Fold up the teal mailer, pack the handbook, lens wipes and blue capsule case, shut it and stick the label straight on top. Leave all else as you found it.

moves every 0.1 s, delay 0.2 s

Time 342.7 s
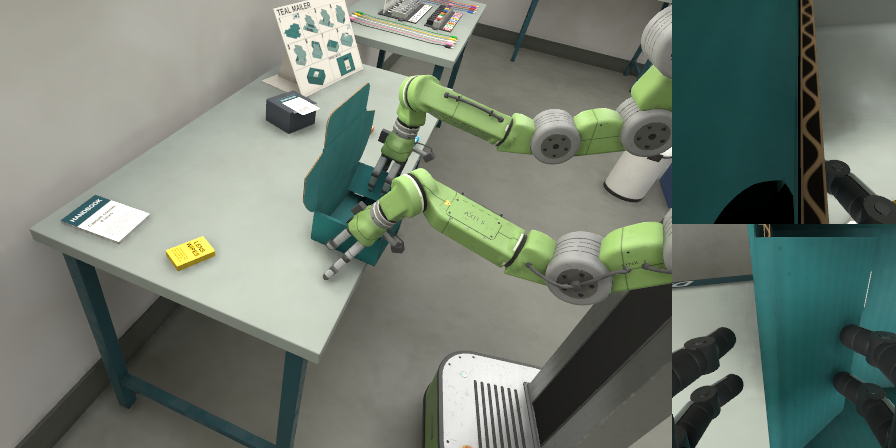C541 R554665486487599504457497410067t518462647i518545646m482544647r482463647e636609466 L525675435456585528452503412126t518601630i518393624m482496645r482516642e619623379

R496511502509500516500t500505500i500499500r500505500
R496512502509500516500t500505500r500505500
R496510502507500513500t500505500r500505500
Rt500505500i500499501r500505500
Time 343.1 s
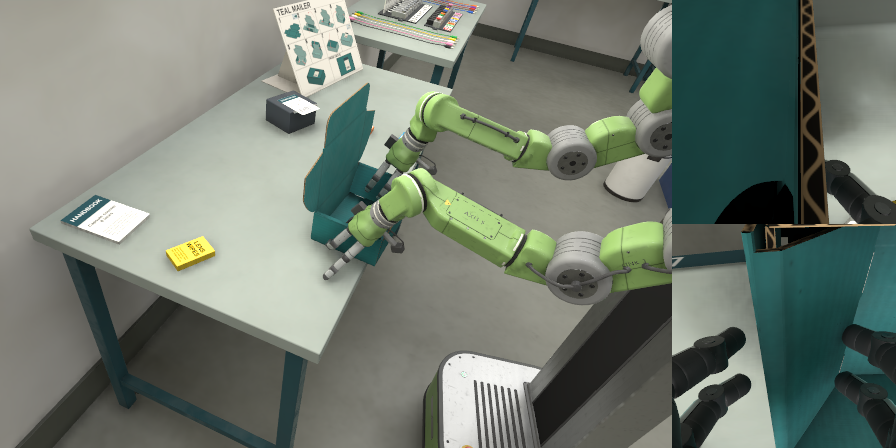C541 R552668488467593516456500410062t518468647i518546646m482545647r482468647e647616462 L525675435456585528452503412126t518601630i518393624m482496645r482516642e619623379

R498503501501500502500t500505500r500505500
Rt500505500i500499500r500505500
Rt500505500i500499500r500505500
Rt500505500i500499500r500505500
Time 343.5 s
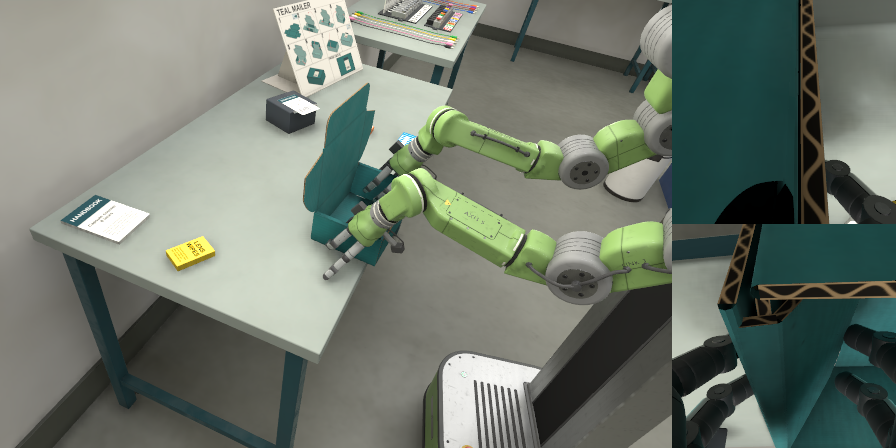C541 R551669488456587522456501410056t518475647i518547647m482545647r482474647e653619461 L525675435456585528452503412126t518601630i518393624m482496645r482516642e619623379

Rt500505500i500500501r500505500
Rt500505500i500500501r500505500
Rt500505500r500505500
Rt500505500i500501500r500505500
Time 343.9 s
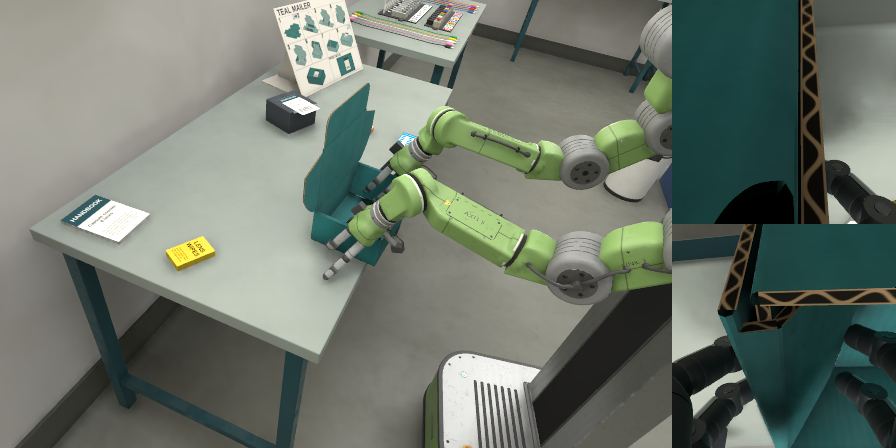C541 R551670488456587522456501410050t518481647i518548647m482545647r482480647e654619460 L525675435456585528452503412126t518601630i518393624m482496645r482516642e619623379

Rt500505500r500505500
Rt500505500r500505500
Rt500500499r500505500
Rt500507497i500490500m500491499r500508496
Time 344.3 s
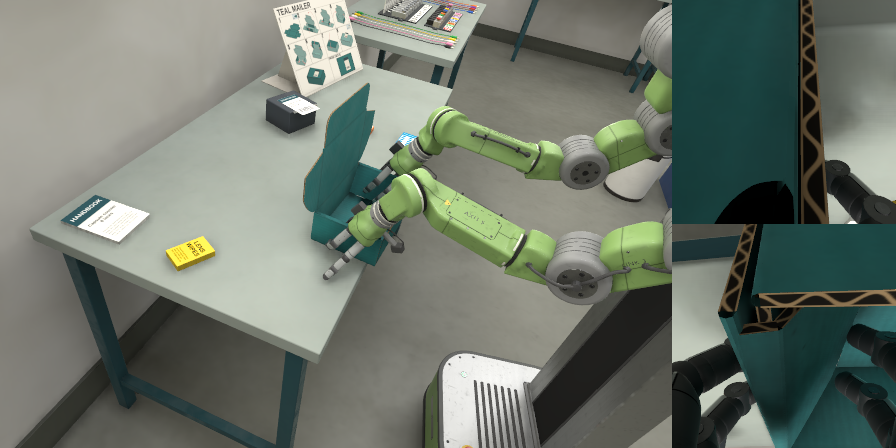C541 R551670488456587522456501410047t518487647i518550647m482545647r482486647e654619460 L525675435456585528452503412126t518601630i518393624m482496645r482516642e619623379

Rt500518491i500470497m500472495r500524487
Rt500528484i500453489m500457487r500537475
Rt500528482i500457488m500462486r500538473
Rt500524484i500473492m500473490r500534475
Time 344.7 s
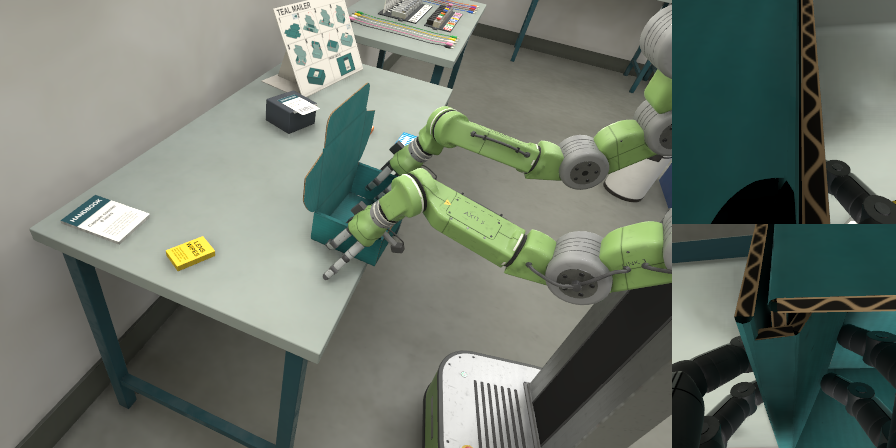C541 R552670489457587523456501410026t518493645i518535646m482528645r482493645e654619461 L525675435456585527452503412126t518601630i518393624m482496645r482516642e619623379

Rt500522486i500481494m500477492r500531477
Rt500519488i500485495r500528480
Rm500481492r500528479
hold
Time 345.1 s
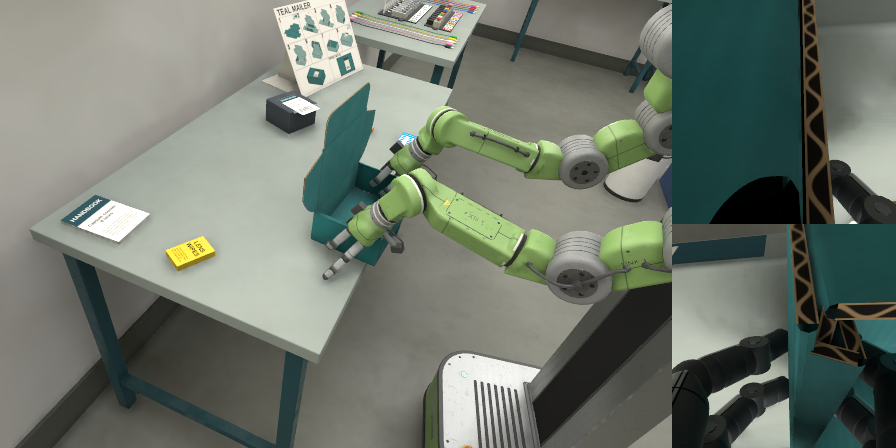C541 R552670490457587523456502410003t518498642i518518643m482518642r482498642e654619461 L525675435456585528452504413126t518601630i518393624m482496644r482516642e619623378

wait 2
Rt500487501i500510500r500522486
Rt500481503i500517504
Rt500473507r500523485
Rt500473505i500517503m500485494r500525484
Rt500472502i500518501m500486494
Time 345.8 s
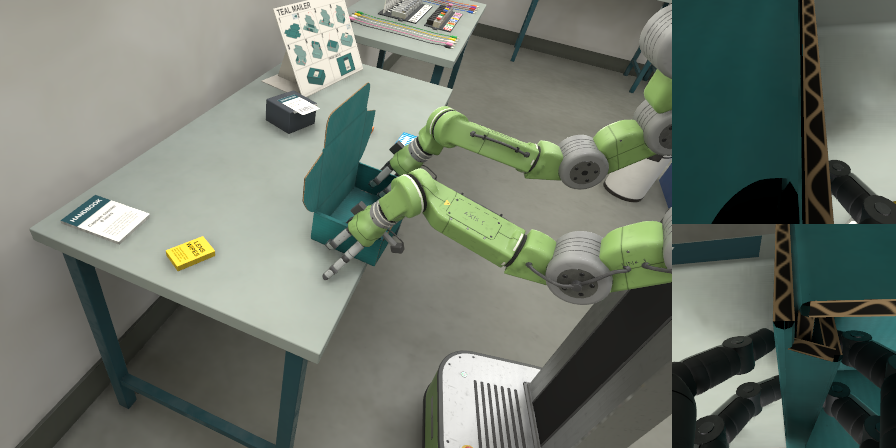C541 R552670490457587523456501410028t518484645i518528645m482515642r482495643e654619461 L525675435456585528452504412126t518601630i518393624m482496645r482516642e619623378

Rt500472499i500518500r500517491
Rt500472496i500518498
Rt500473493i500518497r500518490
Rt500479494i500518496m500488494
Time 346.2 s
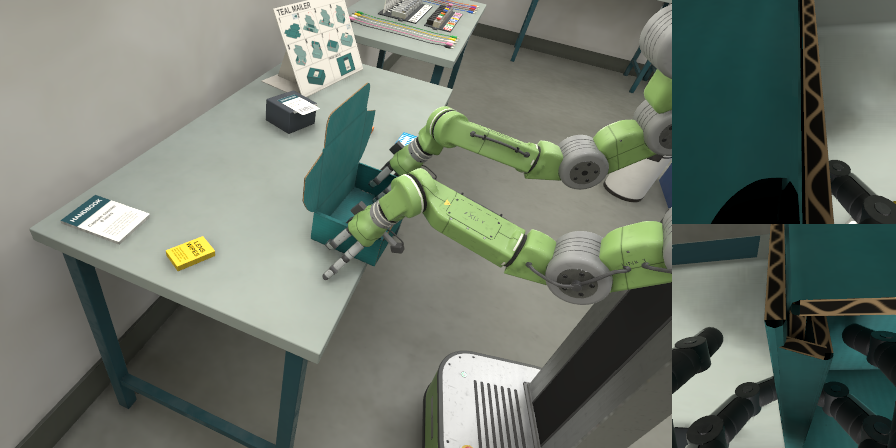C541 R552670489457587522456501410086t518447648i518549647m482514642r482494644e654619461 L525675435456585528452503412126t518601630i518393624m482496645r482516642e619623378

Rt500487496i500518495
Rt500491498i500517494r500517491
Rt500492498i500516494m500489495
hold
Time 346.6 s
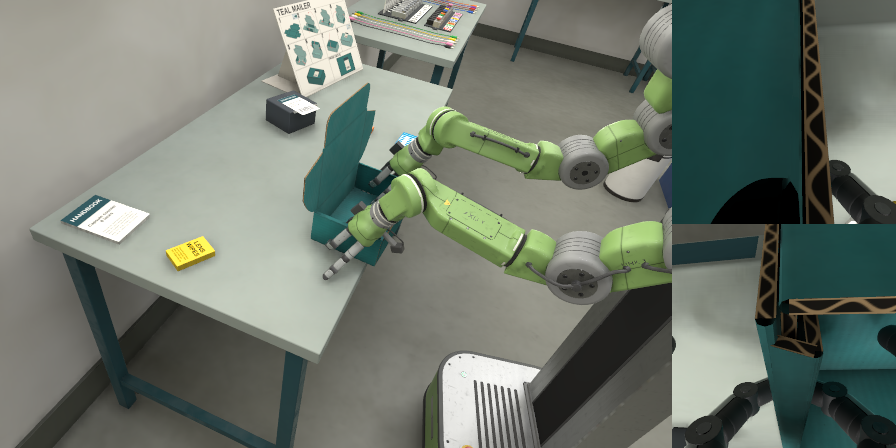C541 R552670489457587522456501410126t518422641i518571643m482513642r482493644e654619461 L525675435456585528452503412126t518601630i518393624m482496645r482516642e619623379

R496501498500499501500
R496502498500499502500
R497504498501499502500
R497505498501500502500
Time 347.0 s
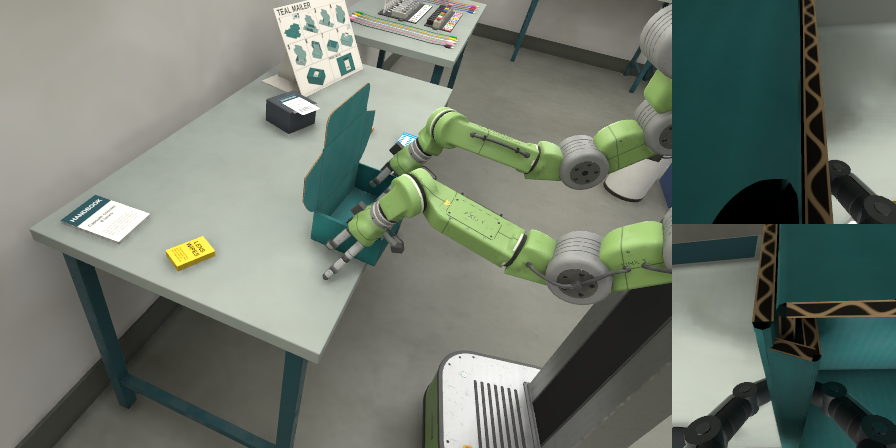C541 R551670489456587522456501410126t518415640i518584638m482513642r482493644e654619460 L525675435456585528452503412126t518601630i518393624m482496645r482516642e619623379

R497506498
R497507498500499501500
R497508498501499501500
R497509498501499501500
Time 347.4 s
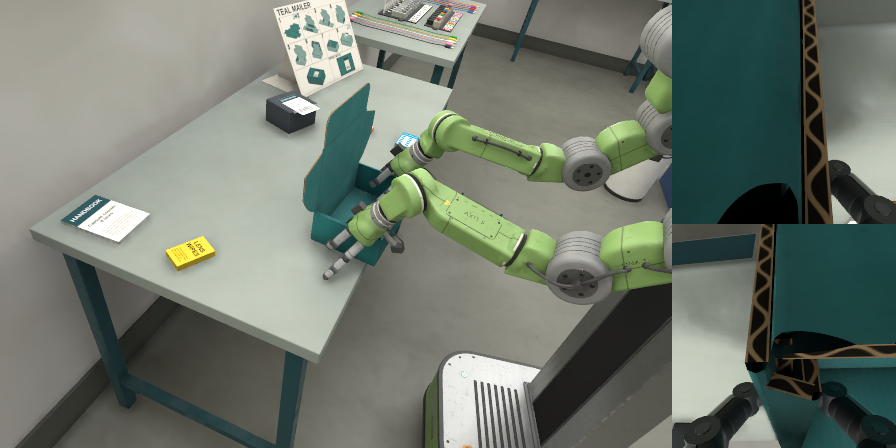C541 R551671489453585524455501410126t518415640i518584638m482513642r482493643e655620460 L525675435456585528452503412126t518601630i518393624m482496645r482516642e619623379

hold
hold
hold
R497509498 L503524499
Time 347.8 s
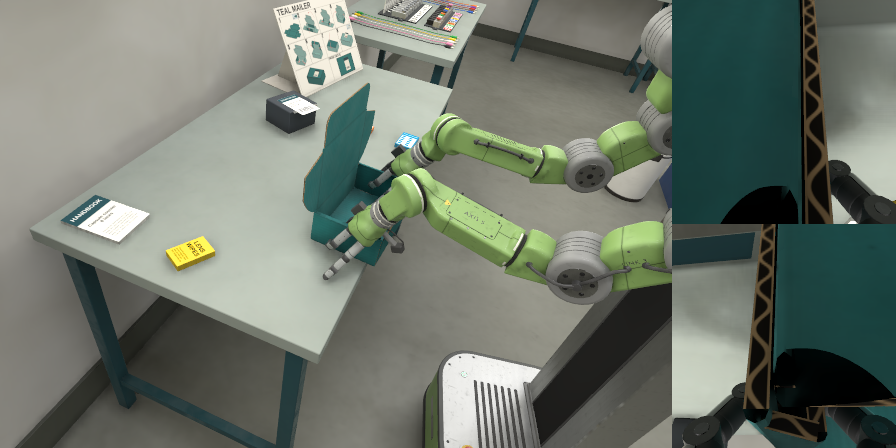C541 R551671489451584525456501410126t518415640i518584638m482513642r482493643e656621460 L525675435456585528452503412126t518601630i518393624m482496645r482516642e619623379

R497511498499500499500
R497514498
R497516498500499499500
R497517499500499499500t500492496i500507497
R497518499500499499500
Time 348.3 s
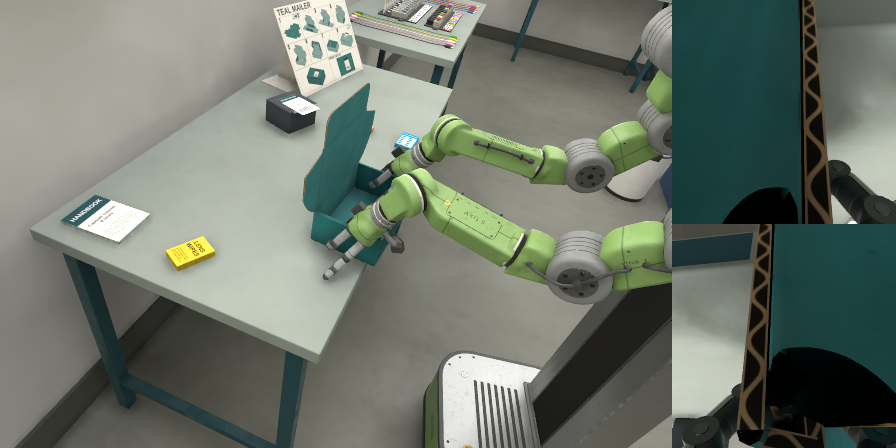C541 R551672489450583525455500411126t518415640i518584638m482512641r482493643e657621460 L525675435456585528452503412126t518601630i518393624m482496645r482516642e619623379

R497517499t500492495i500506497
R497516499500499499500t500493495i500506497
R497517499t500494496r500512496
R497519499i500505498
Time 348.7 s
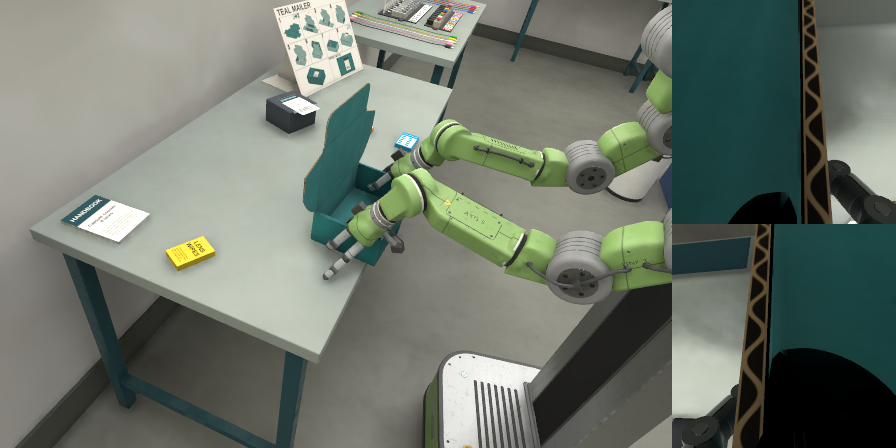C541 R551674489449582526456500410126t518407635i518590635m482512640r482492643e657622460 L525675435456585528452503412126t518601630i518393624m482496645r482516642e619623379

R497520499t500498499i500505497
R498520499
R498520499 L503525500
hold
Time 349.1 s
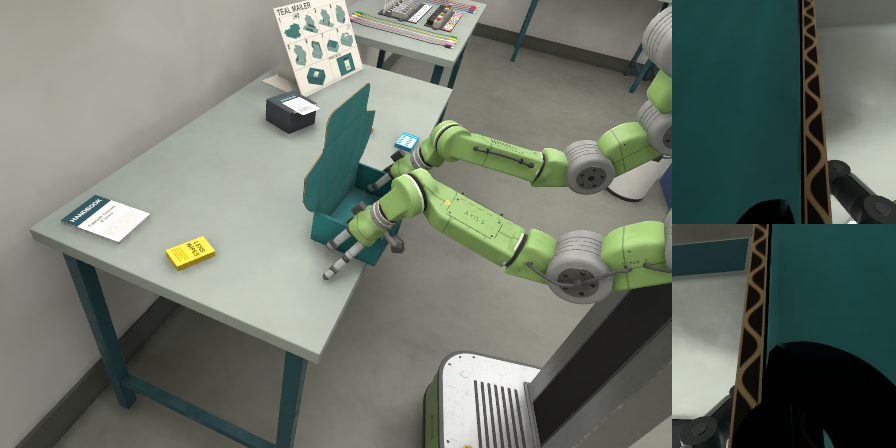C541 R550674489448582525456500410126t518400631i518597632m482511640r482491643e657622460 L525675435456585528452503412126t518601630i518393624m482496645r482516642e618623379

R498520500
hold
hold
R495514502 L500519500500498502500
R491510504 L496514501
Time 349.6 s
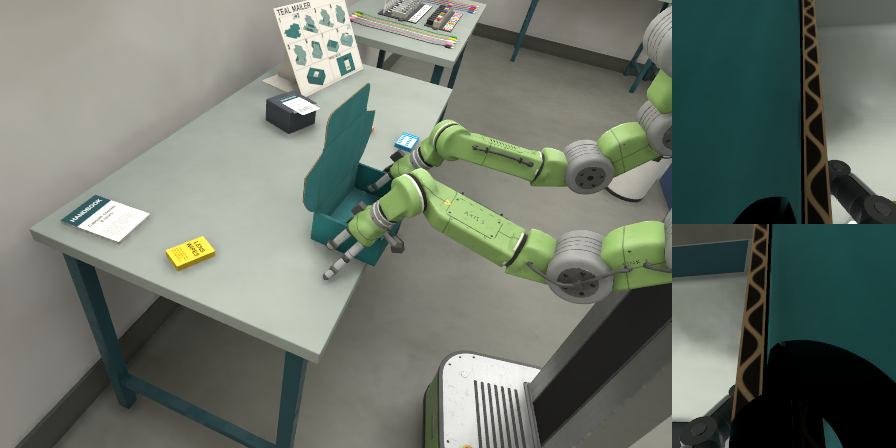C541 R551674489449583524457500410126t518400631i518597632m482511640r482491643e656622460 L525675435456585528452503412126t518601630i518393624m482496645r482516642e618623379

R485509506501499500500 L491513503500497503500
R482509507 L487513505
R481509507501499500500t500502501i500503498 L486513506501498502500
R481509508501498500500r500512495 L485513506501497502500
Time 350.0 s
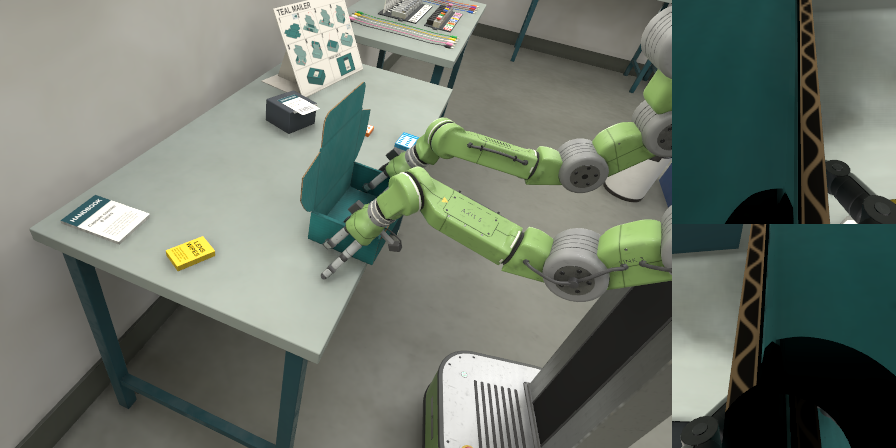C541 R547674490449583524458500409126t518400631i518597632m482512640r482491644e654622460 L523675435455585526454503411126t518601630i518393624m482496645r482516642e617623380

R480509508i500503498 L485513506
R479509508501499500500r500512496 L485513506500498502500
R480509507501499500500 L485513506501498502500
R482509507500499500500r500511496 L486512505501498502500
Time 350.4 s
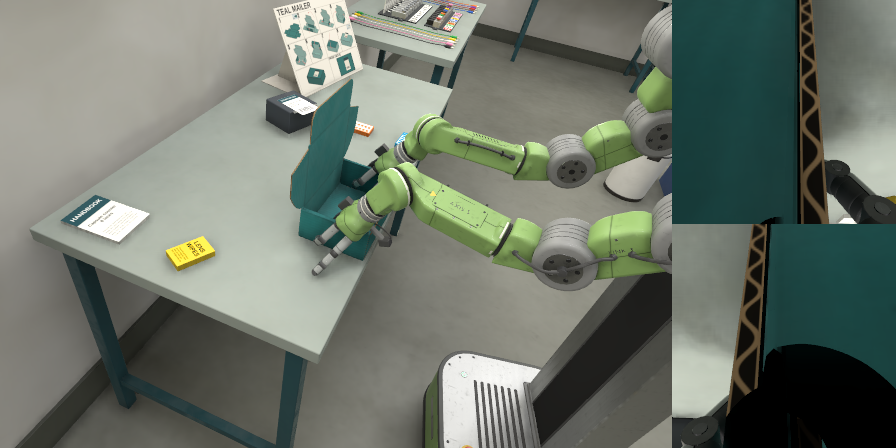C541 R540674493448583523460500408126t518402632i518600630m482512640r482491644e647621462 L517675437454585525456503410126t518601630i518393624m482496645r482516642e613620383

R484509506500499500500 L489512504500498502500
R487509505501499500500 L491512504500498502500
R493509503 L495512502
L498512501
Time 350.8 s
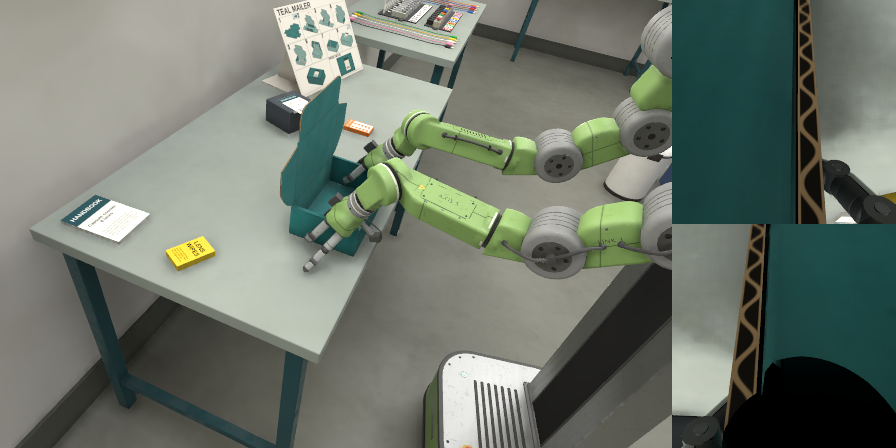C541 R533674496448583521462500407126t518402632i518600630m482512640r482491644e641619464 L512675439453585524458502409126t518601630i518393624m482496645r482516642e608616385

hold
hold
R498506500497501490500m500495499r500506498 L500509500498499498500m500506497r500493498
R499503500493500481500m500499500r500501500 L501506499496498494500m500501500r500499500
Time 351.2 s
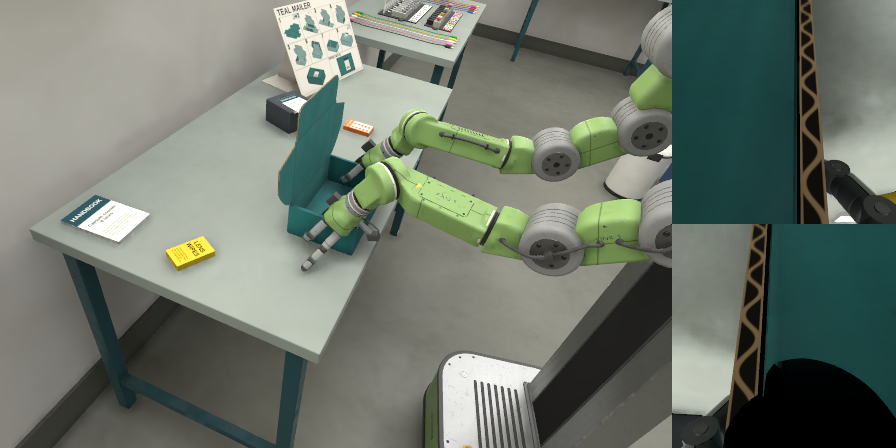C541 R532674496448582521463500407126t518402632i518600630m482512640r482491644e639619465 L512675440453585524459503409126t518601630i518393624m482496645r482516642e606616386

R499501501492500478500t500499499m500501500r500499500 L501506499496498492500t500501499m500499500r500501500
R500499501492500479500t500498499m500502500r500499500 L502505499496498492500t500502498m500499500r500502500
R501496500492500480500t500498499m500502500r500498500 L502501499495498492500t500503498m500498500r500502500
R502495499492500481500t500500501i500499501m500504500r500497500 L504500498495498492500t500503497m500498500r500503500
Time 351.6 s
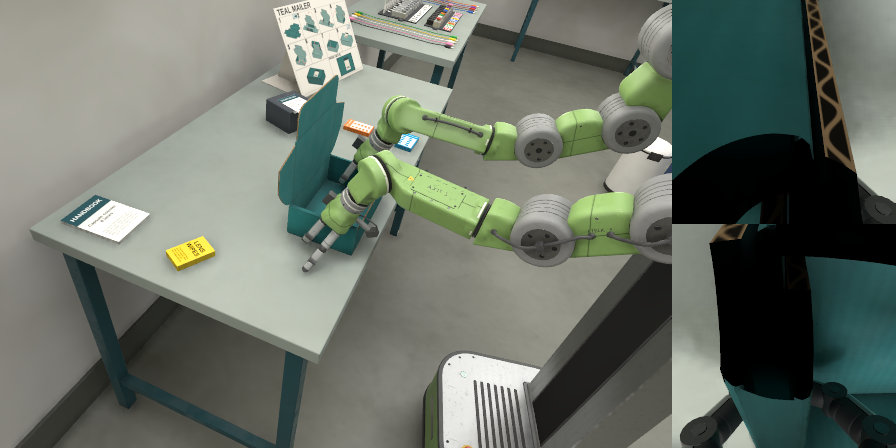C541 R532675496469594513463501407126t518401632i518600630m482513641r482490644e629613468 L512676440461590519461502408126t518602630i518393624m482494645r482517642e603613388

R501494500493500482500t500512509i500488509m500521504r500483501 L504500498496498492500t500497502i500502502m500484501r500515503
R500493500494500484500t500518512i500481513m500537505r500472502 L503498498496498493500t500490507i500503503m500473501r500524504
R500486499497500490500t500519511i500480513m500536504r500468502 L502489499t500486510i500504503m500464501r500527503
R501480499t501513506i500485508m500528501r500472501 L502482499t500486510m500461499r500525502
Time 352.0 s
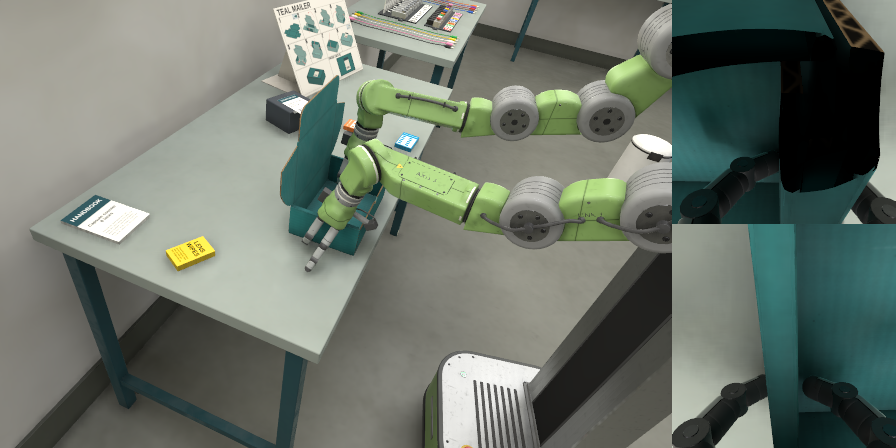C541 R533674496495600503463501407126t518407637i518594635m482526644r482480645e613601473 L513676439470595512464500407126t518602629i518394626m482488644r482526644e598607392

R502484498t501508504i500491505m500521500r500477500 L502484499t500488508m500476500r500522501
Ri500495503m500516500r500480500 Lt500490506r500520500
Rt500502501r500481500 Lt500491504m500492501r500516499
Rt500502500i500498501r500488499 Lt500493503m500489501
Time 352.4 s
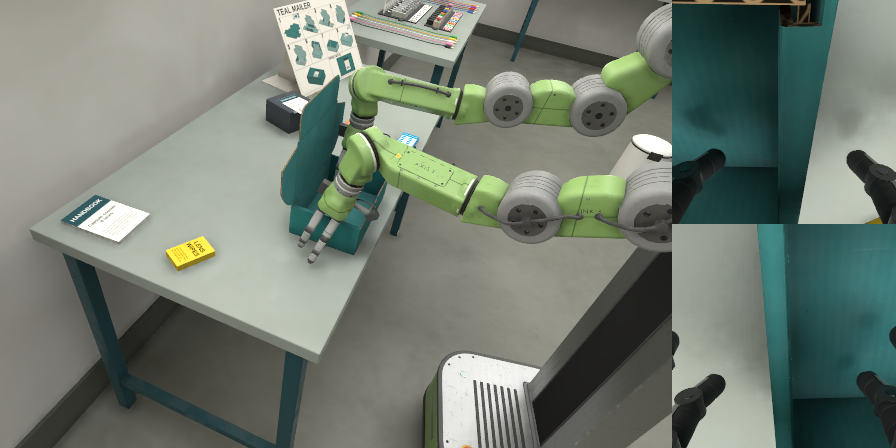C541 R533668496500600501463501407126t519424646i518577645m482564647r482445647e607595475 L513671439472596510464500407126t518585641i518397628m482449645r482558648e597605393

Rr500494499 Lt500494503m500485501
Lt500495502i500501501m500487500
R502498499 Lt500495501i500503502m500493500
R504497499 Lt500496500i500504503
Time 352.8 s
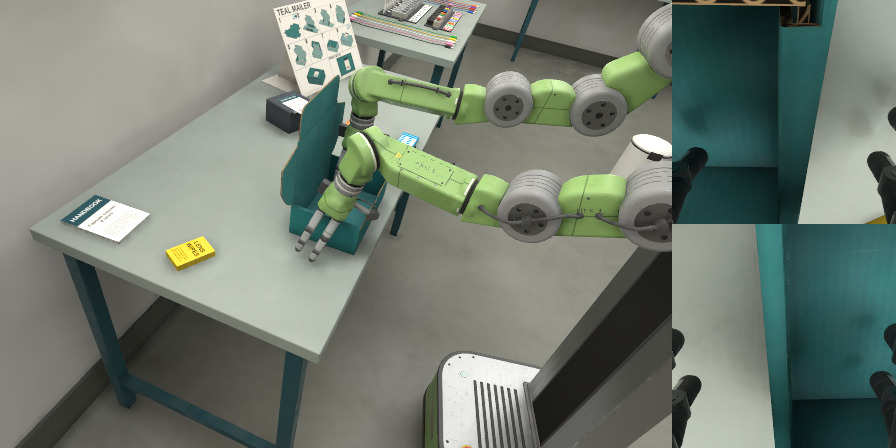C541 R533668496501600501463501407126t519426646i518574647m482570647r482430647e607594475 L513671439472596510464500407126t518575646i518398628m482434647r482570647e597604393

R504498499t500501500 Li500505503
Rt500503500 Lt500499500i500505503
R501499499i500498500 Li500505503
Ri500497500 Li500505502
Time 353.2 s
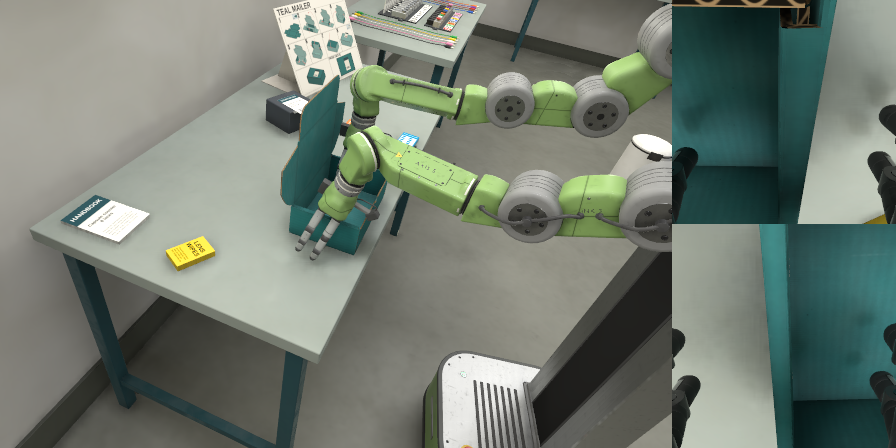C541 R534668496500600501463501407126t519427646i518574647m482570647r482430647e608595474 L513671439472596510464500407126t518571646i518403632m482430647r482570647e597604393

Ri500497500 Li500505503
Li500505503
Li500504503
Li500505503
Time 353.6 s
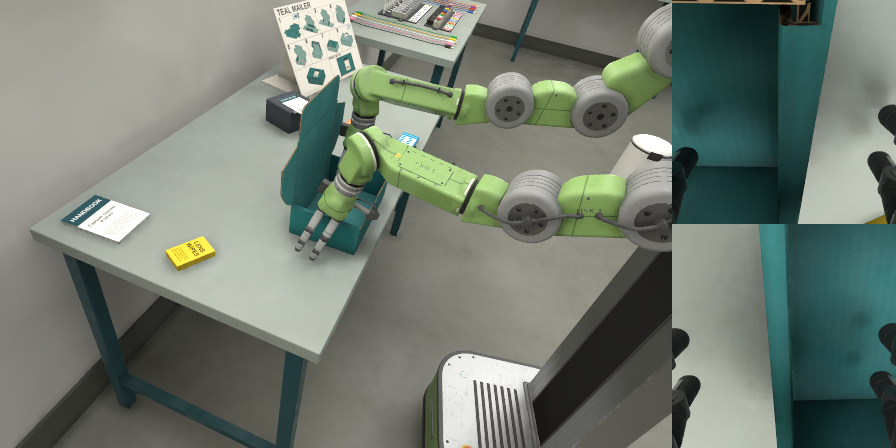C541 R534668496500600501463501407125t519430646i518571647m482570647r482430647e608595474 L513671439472596510464500407126t518570646i518409635m482430647r482570647e597604393

Li500505504
Li500505504
Li500505503
Rt500501500r500501500 Li500505503
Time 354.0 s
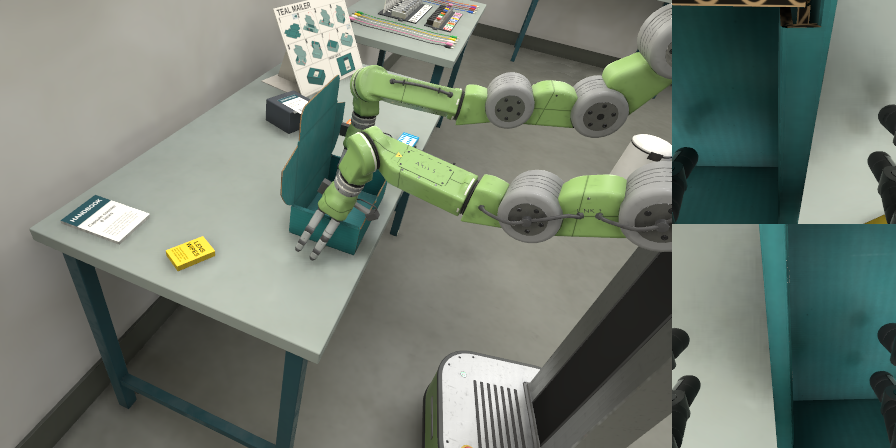C541 R534668496500600501463501407125t519430646i518570647m482570647r482430647e608595474 L513671439472596510464500407126t518570646i518414639m482430647r482570647e597604393

R502487499499500500500t500506500i500495500m500494500r500506500 L501487499499500496500i500505503
R502469499t500511500i500489500m500488500r500512500 L500468499497500491500i500504503
R510457501t500511500i500489500m500489500r500512500 L502452497495500486500i500504503
R522457503499501500500t500508500i500490499m500489500r500511500 L509450491494500482500i500505503
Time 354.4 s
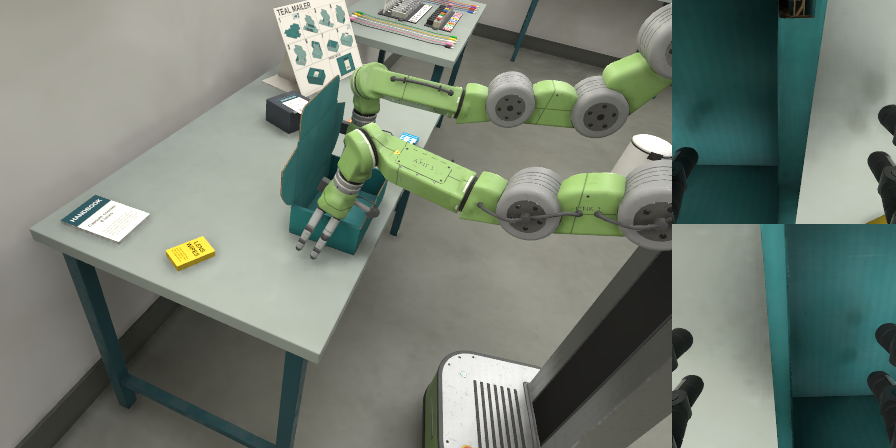C541 R534664496500600500463500407117t519434647i518567647m482566647r482434647e608594474 L513668439476597509464500407126t518570646i518420643m482430647r482570647e596603393

R533467513499502500500t500505500i500490499m500489500r500512500 L508460475495498484500i500505502
R540480528500503500500t500504500i500489500m500489500r500511500 L500477455496496489500i500505501
R545491535500503499500t500505500i500495500m500496500r500505500 L494493442497495493500i500505501
R547493537500503499500t500507500i500495500m500496500r500503500 L492498437499495496500
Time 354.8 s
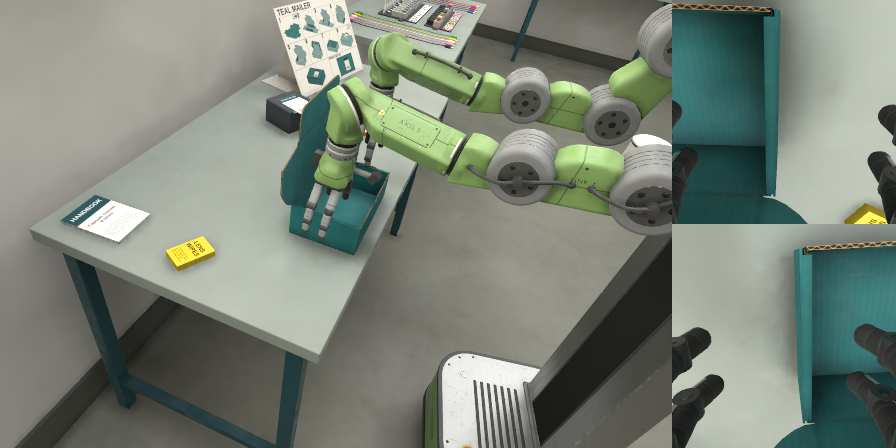C541 R543649500499600500462499408092t519445647i518553646m482552647r482449647e616591475 L515651432496600502466500406126t518570646i518426646m482430647r482570647e587588395

R548493535500504499500t500501500i500498500m500498500r500502500 L494500437500495498500
R550493533500504499500t500506500i500484499m500483499r500517499 L496500437500495500500
R552493530500504499500t500501500i500498500m500498500r500501500e527507504 L499499438499494500500
R553493528500504499500t500503500i500498500m500498500r500501500 L502499438499494500500
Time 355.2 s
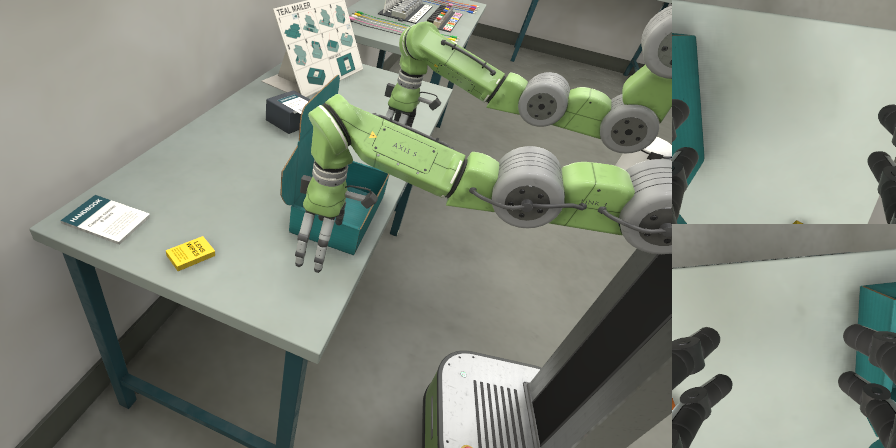C541 R562646515499600500457499410081t519450647i518547647m482546647r482455647e629593478 L512650407501600501473501404125t518570646i518429647m482430647r482570647e585590384

R541495520t500502500i500506500m500506500r500493500 L504500438500494500500
R520498509m500504500 L507500438500495500500
L509500439499495500500
L512500440499494500500
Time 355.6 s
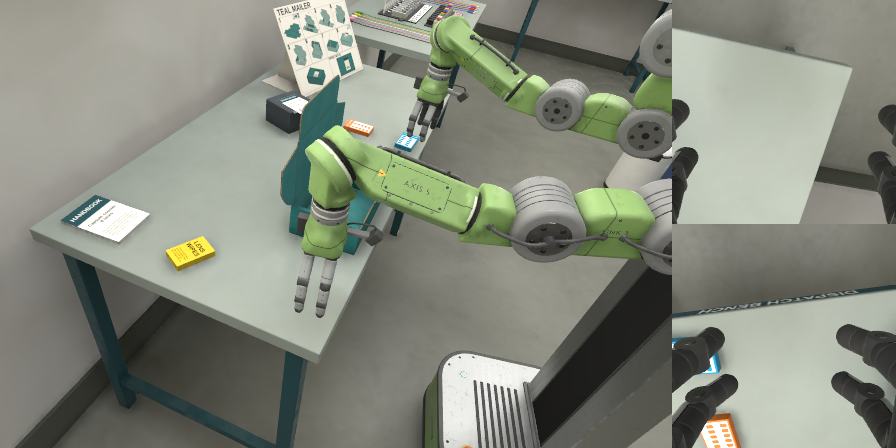C541 R580643525499600500453499412073t519454647i518544647m482543647r482457647e640595478 L512650381500600501481501402125t518570646i518429647m482430647r482570647e588594371

Rr500499500 L510500455499495500500
L506499478
R502499500
hold
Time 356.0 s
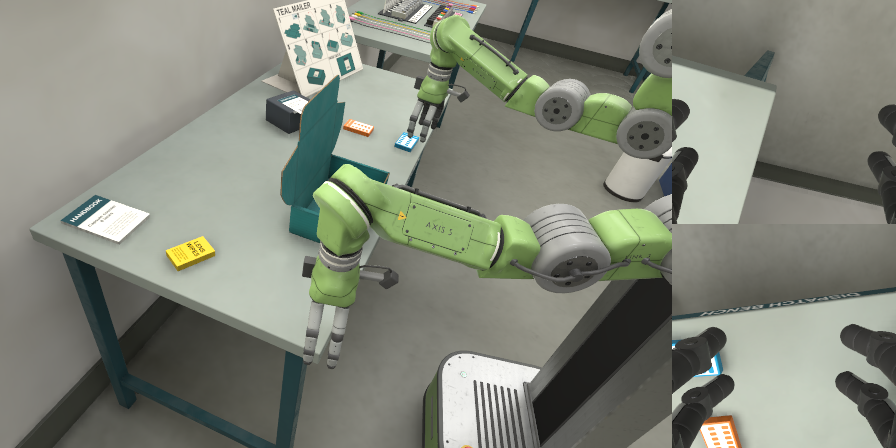C541 R580644525500600500453500412075t519454647i518545646m482545647r482455647e640595479 L516650360500600500488500401125t518570646i518429647m482430647r482570647e592598361

hold
hold
hold
B503500499
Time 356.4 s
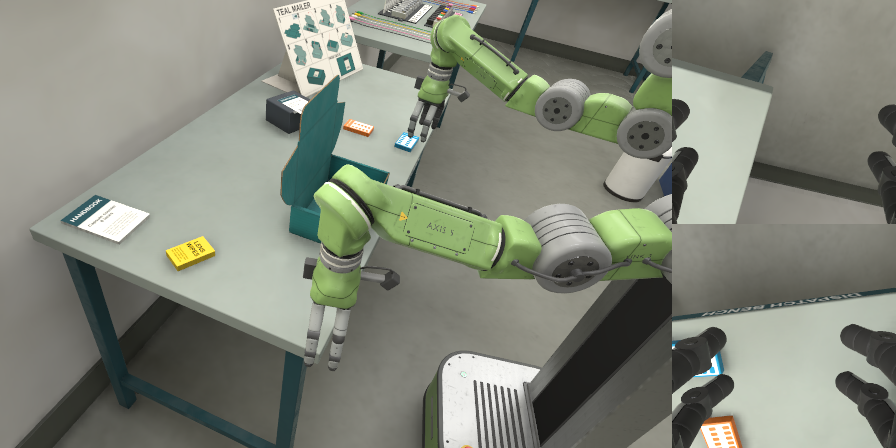C541 R580644525500600500453500412075t519454647i518545646m482545647r482455647e640595479 L516650360500600500488500401125t518570646i518429647m482430647r482570647e593598360

B509499497
B516498496
L499501501 B522498494
B528497493
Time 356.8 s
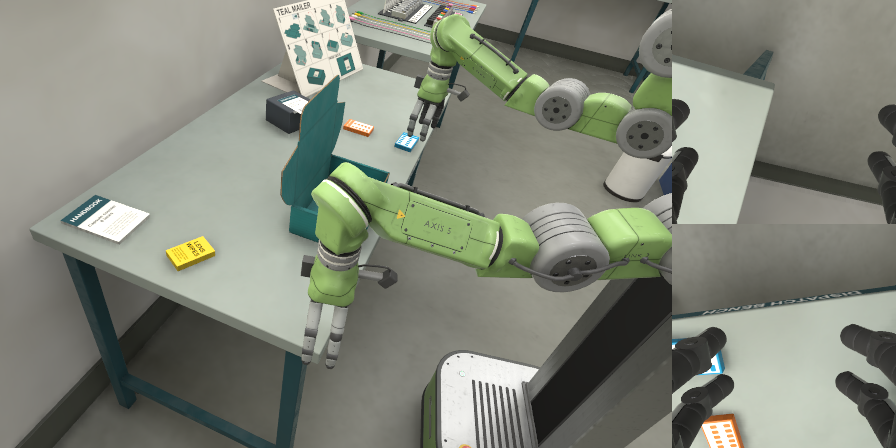C541 R579643526500600500453500412075t519454647i518545646m482545647r482455647e639595479 L514650361500600500487500401125t518570646i518429647m482430647r482570647e591598361

B534497491
B539496489
B543496488
B547495487
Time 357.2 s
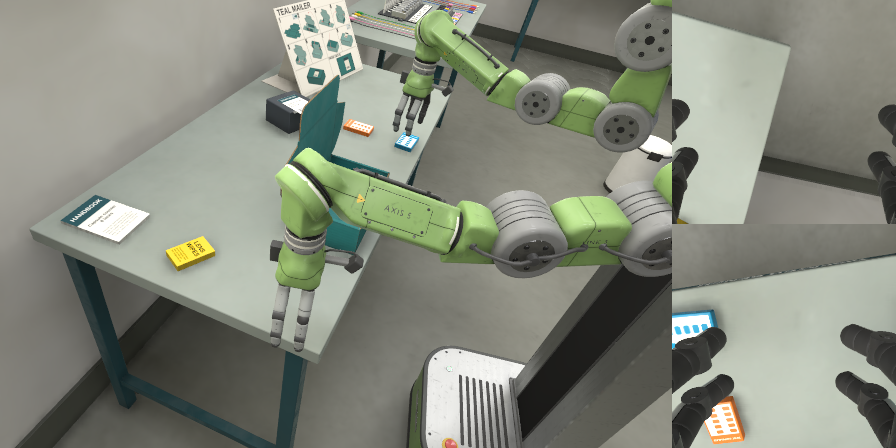C541 R569644532500600500451500413075t519454647i518545646m482545647r482455647e630595483 L501650369500600500485500401125t518570646i518429647m482430647r482570647e579598366

B551494486
B553494485
B556494485
B558494484
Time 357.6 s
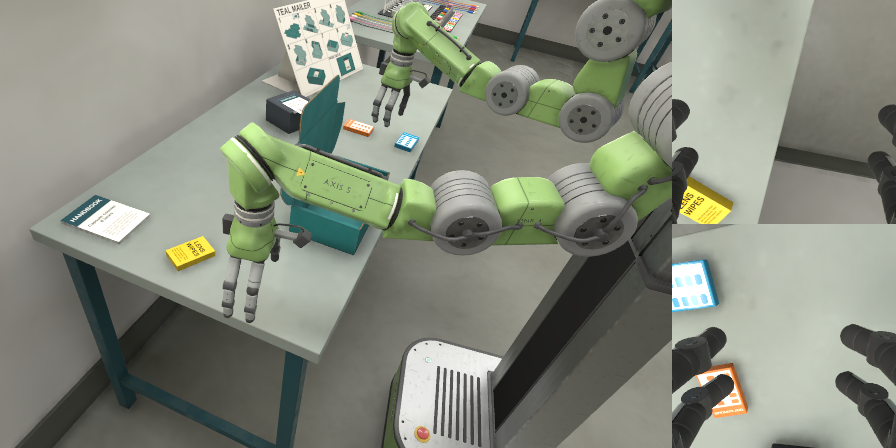C541 R555643541500600500447500415075t519454647i518545646m482545647r482455647e614595490 L480650381500600500481500402125t518570646i518429647m482430647r482570647e559598375

B559493484
B559493484
B558493484
B557494484
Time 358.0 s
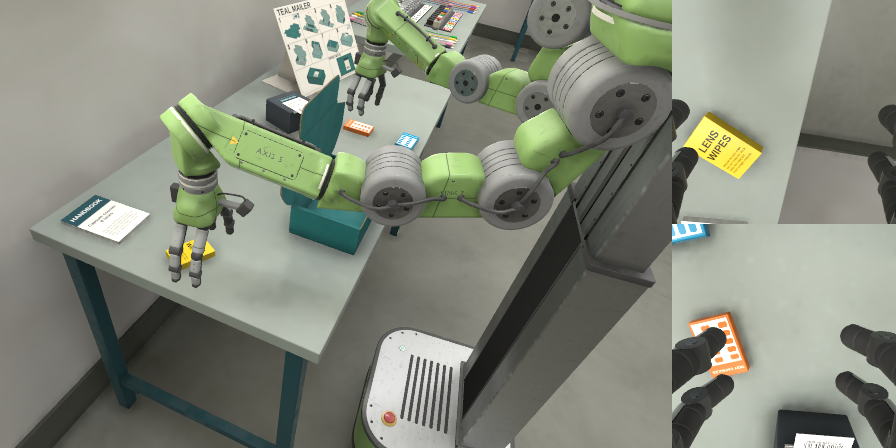C541 R538644554500600500444500417075t519454647i518545646m482545647r482455647e595595500 L456650397500600500477500403125t518570646i518429647m482430647r482570647e535598387

B555494484
B553494485
B550494486
B546495488
